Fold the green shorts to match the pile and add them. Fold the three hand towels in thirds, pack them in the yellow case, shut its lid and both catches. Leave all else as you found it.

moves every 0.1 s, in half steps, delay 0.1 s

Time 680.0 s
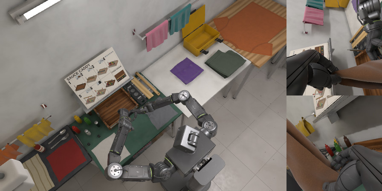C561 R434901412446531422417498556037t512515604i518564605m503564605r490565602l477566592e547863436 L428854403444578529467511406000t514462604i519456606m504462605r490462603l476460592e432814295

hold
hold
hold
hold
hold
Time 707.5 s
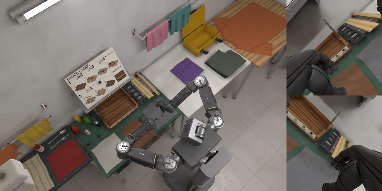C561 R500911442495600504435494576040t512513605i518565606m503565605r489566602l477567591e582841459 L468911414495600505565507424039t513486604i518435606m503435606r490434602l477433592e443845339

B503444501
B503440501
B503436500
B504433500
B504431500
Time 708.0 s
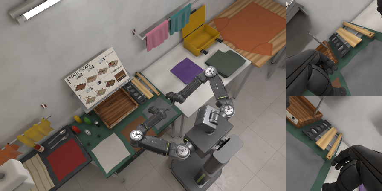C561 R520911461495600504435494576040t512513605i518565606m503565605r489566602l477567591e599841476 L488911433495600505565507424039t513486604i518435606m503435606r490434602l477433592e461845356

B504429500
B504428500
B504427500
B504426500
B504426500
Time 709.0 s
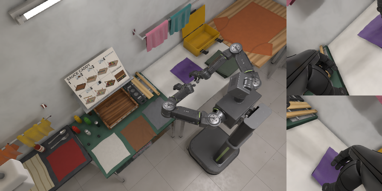C561 R574911512495600504435494576040t512513605i518565606m503565605r489566602l477567591e653841528 L542911485495600505565507425039t513486604i518435606m503435606r490434602l477433592e515845407

B503442500
B503446500
B503451500
B502456500
B502462500
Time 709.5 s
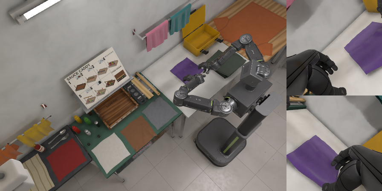C561 R596911533495600504435494576040t512513605i518565606m503565605r489566602l477567591e675841548 L564911505495600505565507425039t513486604i518435606m503435606r490434602l477433592e537845427

B502468501
B502474500
B501480500
B500487500
B500494500
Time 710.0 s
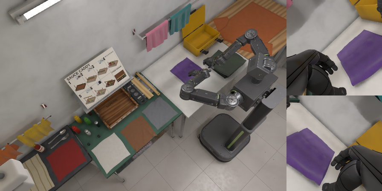C561 R608911544495600504435494576040t512513605i518565606m503565605r489566602l477567591e686841559 L576911516495600505565507425039t513486604i518435606m503435606r490434602l477433592e549845438

hold
hold
hold
hold
hold
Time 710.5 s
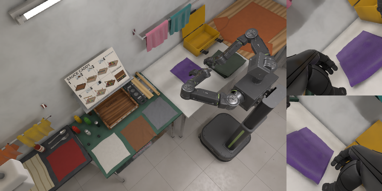C561 R608911545495600504435494576040t512513605i518565606m503565605r489566602l477567591e688841560 L576911517495600505565507425039t513486604i518435606m503435606r490434602l477433592e550845439

R496526509 L496524509
R488552519 L487552521
R481574527 L482574529
R479580531502500501500e477544497 L479580532e512546529
R481582531 L480582533e514546529
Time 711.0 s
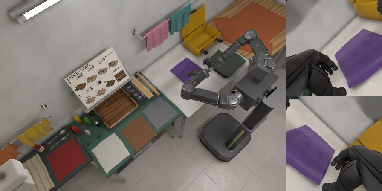C561 R606920548496600504435494576039t512513605i518565606m503565605r489566602l477567591e685847560 L574920521495600505565507425039t513487604i518435606m503435606r490434602l477433592e551851443

R482580529 L481582531e516544530
R482580529502500501500 L482582529500502500500
R482578529 L482580529
R487570523 L487568523
R490556513 L492556514
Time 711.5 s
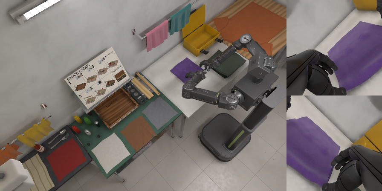C561 R602937555496600505435494576039t512513605i518565606m503565605r489566602l477567591e680857558 L570937527495600504565506424039t513487604i518435606m503435606r490434602l477432592e554861449

R495548507 L495546507
R497542503 L497544503502500501500e512524513
R499542502 L497544503
R499540504e487524490 L497540503
R499530502 L499528502
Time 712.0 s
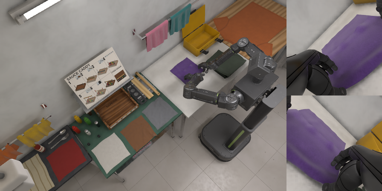C561 R601947556495600505435493576039t512513605i518565606m503565605r489566602l477567591e678864556 L568947529495600505565507424039t513487604i518435606m503435606r490434602l477433592e557866451

hold
hold
hold
hold
R501502498 L501502498
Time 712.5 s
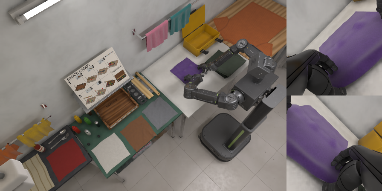C561 R600950557495600505435493576039t512513605i518565606m503565605r489566602l477567591e677865556 L568950529495600505565507424039t513487604i518435606m503435606r490434602l477433592e557867451

R501506496 L501506498
R501510496 L501510496
R501510496 L503512497
R503510497 L504512495
R503510497 L503510497
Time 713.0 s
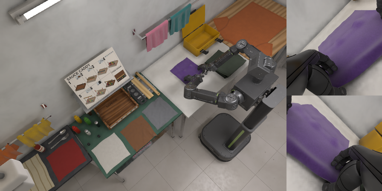C561 R600952556495600505435493576039t512513605i518565606m503565605r489566602l477567591e677866555 L569952529495600505565507424039t513487604i518435606m503435606r490434602l477433592e558869451

L501506496
Lm500500499
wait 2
Lm501501500
hold
Rt500505500i500495500m500495500r500495500l500494500 Lt500495500i500506499m500505500r500505500l500506500
hold
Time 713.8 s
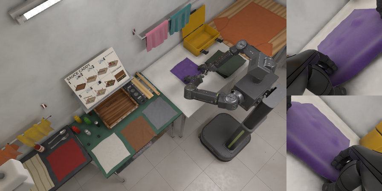C561 R601953556495600505435493576038t512514605i518565606m503565605r489565602l477566591e677867555 L569953529495600505565507424037t513486604i518436605m504435605r490435602l477434592e558869451

Rt500505500i500494500m500495500r500495500l500494500 Li500505500m500504500r500505500l500505500
Rt500504500i500494500m500495500r500495500l500494500 Lt500496500i500504500m500504500r500505500l500505500
Rt500504500i500494500m500495500r500495500l500495500 Li500504500m500504500r500505500l500505500
Rt500504500i500494500m500495500r500495500l500495500 Lt500496500i500505500m500504500r500505500l500505500
Rt500505500i500493500m500495500r500495500l500495500 Lt500496500m500504500r500505500l500505500
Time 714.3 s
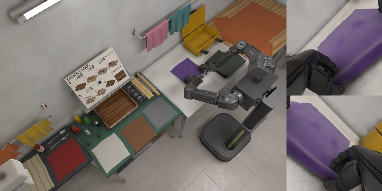C561 R601953556495600505435493576023t513521605i518556606m503557605r489557602l476556591e677867555 L569953529495600505565507424025t513479604i518442605m503442605r490443602l477443592e558869451

Rt500505500i500493500m500495500r500495500l500495500 Lt500496500i500504500m500504500r500505500l500505500
Rt500505500i500493499m500495500r500494500l501495500 Lt500496500i500505500m500504500r500505500l500505500
Rt500505500i500492499m500495500r500494500l501495500 Lt500496500i500505500m500504500r500506500l500505500
R501502498t500506500i500492500m500495500r500494500l500495500 Lt500496500i500505500m500504501r500506500l500505500
Rt500508500m500494500r500494500l500496500 Lt500495500i500506500m500504501r500506500l500505500
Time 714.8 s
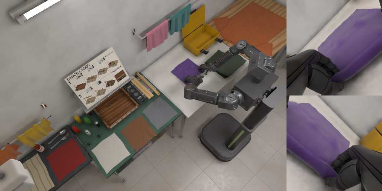C561 R600953556495600505435493576013t513525606i518549607m503551606r489548603l477548592e677867555 L569953529495600505565507424015t513475605i518447606m503448605r489451603l476451592e558869451

Rt500509499i500497499m500494500r500494500l500495500 Lt500494499i500507499m500504500r500506499l500505500
Rt500505498i500498498m500494499r500494499l500495500 Lt500493500i500507500m500505500r500507499l500505500
Ri500499498m500493499r500494499l500495500 Lt500493499i500507499m500505500r500506499l501505500
Ri500500499l500496500 Lt500492499i500508499m500505500r500506500l501505500
Rm500494500 Lt500491499i500508498m500506500
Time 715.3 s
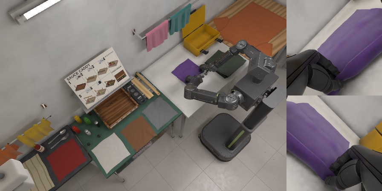C561 R600952556495600505435493576007t513526605i518546606m503544606r489540602l476542592e677867555 L569952529495600505565507424006t513472606i518454606m503454606r489458602l477458592e558869451

Rt500507499i500495499m501498499 Lt500496499i500508498m500506500
Rt501515496i499491498m501497498 Li499503499m500507499
Rt502523492i499487495m501495496 Lt500488497i499505498m500503498
Rt502525490i499486494m500493496 Lt501478494i498508497m501504497
Lt502471489i499511495m501505496
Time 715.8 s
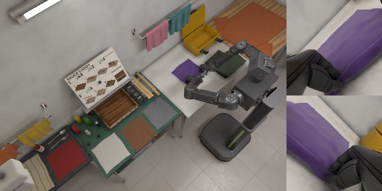C561 R600952556495600505435493576003t514529605i519544606m503543605r489539602l477540592e677867555 L569952529495600505565507424003t513474606i518458605m503457606r489461603l477460592e558869451

Lt503470488i499512495m501507496
Lt502470488
Ri496488495
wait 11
R502500501
hold
hold
hold
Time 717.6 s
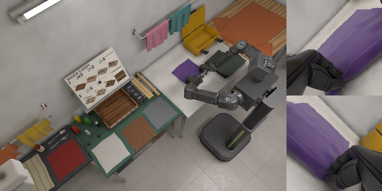C561 R600952556495600505435493576002t513529605i518544606m502542605r489539602l477540592e677867555 L569952529495600505565507424002t514473606i522459605m504457606r489461603l477460592e558869451

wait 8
R499486502 L499486502502500501500
R498470506502500501500 L496470505
R494456509 L493456508
R494450509503500503500i498487495e505470509 L493450508503500503500
R495448507e503468508 L495448507
R495448507503500503500m502493497e502466507 L495448507503500503500
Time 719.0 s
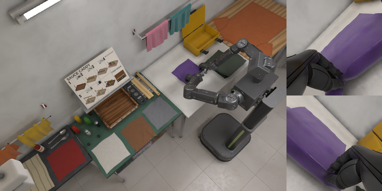C561 R599947557495600506435492576001t513529605i517544606m502542605r489539602l477540592e678863556 L568947530495600506565508424002t514473606i522459605m504456606r489461603l477460592e556866450

R495450507t503524490 L495448507
R494448509504500501500 L493448508504500501500e494470500
R494442509506500502500 L494442509505500504500e494468500
R496436509507500505500 L496434509507500505500e494464500
R498430510507500505500 L498430510506500507500e493462497
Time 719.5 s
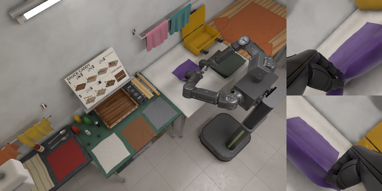C561 R598936559493599508435489575001t512529605i515543606m504542605r489539602l477540592e679856558 L566936532493599508565511424002t514473606i522459605m504456606r489461603l477460592e555860449

R499428508506500507500 L498428510506500507500e494464498
R498426510507500505500 L498428510506500507500e495468496
R498426510509500506500 L498426510509500506500e495464496
R498428510509500506500 L499428508509500506500
R499428508508500507500 L498428510509500506500
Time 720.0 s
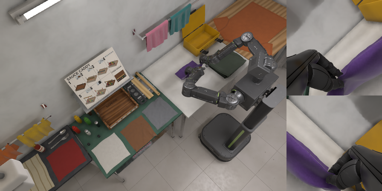C561 R597921562489598513436483575001t512529605i515543606m504542605r489539602l477540592e682848559 L565921534489599513564517425002t514473606i522459605m504456606r489461603l477460592e553852448

R498426510506500507500 L498426510508500507500
R501426509506500507500e513462501 L499426508508500507500
R507424505508500507500e519458501 L507424503508500507500
R513420499512500509500 L512420498510500508500
R517420494512500509500 L519420495512500509500
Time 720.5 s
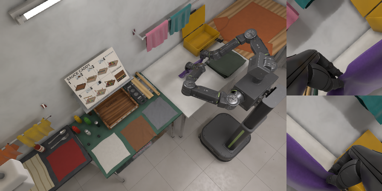C561 R597905564483597519437475573001t512529605i515543606m504542605r489539602l477540592e688839560 L565905537484597519563525426002t514472606i522459605m504456606r489461603l477460592e552844447

R520418493512500509500 L520418493511500511500e500462494
R520418493512500509500 L520418493511500511500e503460497
R522418494512502509500 L520416493511500511500e507446498
R520418493512500509500 L522418494512500509500e512432498
R520422493512500509500 L520422493512500509500e519418501
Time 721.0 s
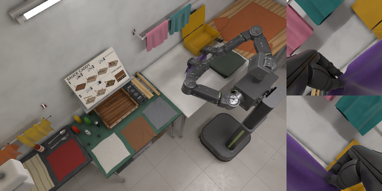C561 R601888563477594527439465571001t512529605i515543606m504542605r489539602l477540592e694832560 L569888536477593527561536429002t514472606i523459605m504456606r489461603l477460592e553834445

R516444493 L516444493
R510470496505500504500 L509468495505500504500
R503490497
hold
hold
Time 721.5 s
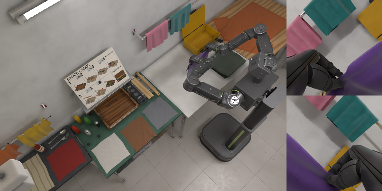C561 R603879563473591531441459569001t512529605i515544606m504542605r489539602l477540592e697829560 L571879535473591531559541431002t514472606i523459605m504456606r489461603l477460592e555826445

R501498498
hold
hold
R501498496
hold
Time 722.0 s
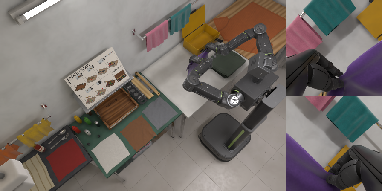C561 R603879563473591531441459569001t512529605i515544606m504542605r489539602l477540592e697829560 L571879535473591531559541431002t514472606i523459605m504456606r489461603l477460592e555826445

L503498497
L503498497
hold
hold
R501498498
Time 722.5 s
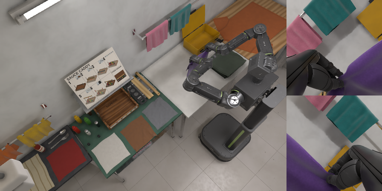C561 R603879563473591531441459569001t512529605i515544606m504542605r489539602l477540592e697829560 L571879535473591531559541431002t514472606i523459605m504456606r489461603l477460592e555826445

hold
hold
hold
hold
hold
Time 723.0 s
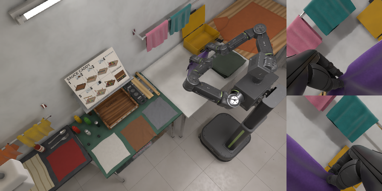C561 R602879563473591531441459569001t512529605i515544606m504542605r489539602l477540592e697829560 L571879535473591531559541431002t514472606i523459605m504456606r489461603l477460592e555826445

hold
hold
hold
hold
hold
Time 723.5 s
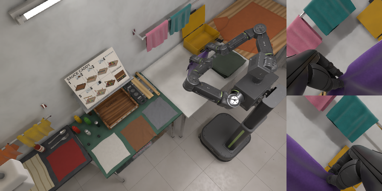C561 R602879563473591531440459569001t512529605i515544606m504542605r489539602l477540592e697829560 L571879535473591531559541431002t514472606i523459605m504456606r489461603l477460592e555826445

hold
hold
hold
hold
hold
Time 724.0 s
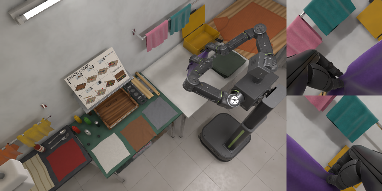C561 R603879563473591531440459569001t512529605i515544606m504542605r489539602l477540592e697829560 L571879535473591531559541431002t514472606i523459605m504456606r489461603l477460592e555826445

hold
hold
hold
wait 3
R516484504503500503500 L516484504503500503500e512480513
R530470512507500505500 L530470512507500505500e526460526
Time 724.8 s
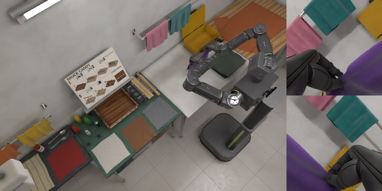C561 R603878563473591531441459569001t512529605i515544606m504542605r489539602l477540592e698829560 L571878536473591531559541431002t514472606i523459605m504456606r489461603l477460592e555826446

R543458517508500507500 L543458517508500507500e538446534
R548454521510500508500 L548454521510500508500e544440535
R548454521510500508500 L546454520510500508500e549440534
R546454520510500508500 L544454520510500508500e552440531
R544454520510500508500 L542454519508500507500e555442530
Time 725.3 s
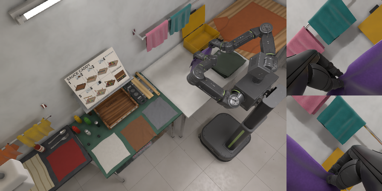C561 R612869567468587537443451566001t512529605i515544606m504542605r489539602l477540592e710828559 L580870540468587537557549434002t514472606i523459605m504456606r489461603l477460592e564813452

R544456520510500508500 L545454518510500508500e560442528
R544454520510502508500 L545454518510500508500e562442527
R546458520510502506500 L546456520510500508500e565448526
R548466525509500506500 L550464526508500507500e558464532
R554478532507500505500 L554478532507500505500e554484538
